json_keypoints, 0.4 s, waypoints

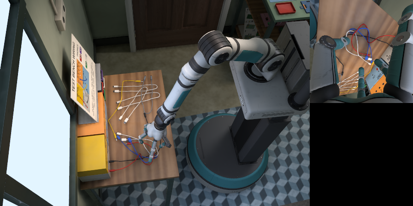R 591 175 910, 31 10 -95, 85 -48 22, 84, tips 0 -57 146, 113 -37 129, 27 37 146, -27 38 146, -112 -36 130. Base. Camera 628 781 2360, -5 -49 -87, -99 11 0
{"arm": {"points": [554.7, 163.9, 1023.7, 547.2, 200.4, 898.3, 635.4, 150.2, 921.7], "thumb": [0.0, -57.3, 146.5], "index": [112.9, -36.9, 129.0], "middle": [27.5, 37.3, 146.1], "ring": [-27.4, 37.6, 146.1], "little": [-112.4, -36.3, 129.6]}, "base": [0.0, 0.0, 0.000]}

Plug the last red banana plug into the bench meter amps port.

{"arm": {"points": [573.1, 159.6, 1023.5, 560.6, 167.5, 899.1, 631.5, 166.6, 912.8], "thumb": [0.0, -40.5, 142.5], "index": [112.9, -37.0, 129.2], "middle": [16.8, 23.1, 132.3], "ring": [-16.6, 23.0, 132.4], "little": [-112.6, -36.3, 129.4]}, "base": [0.1, 0.0, -0.001]}
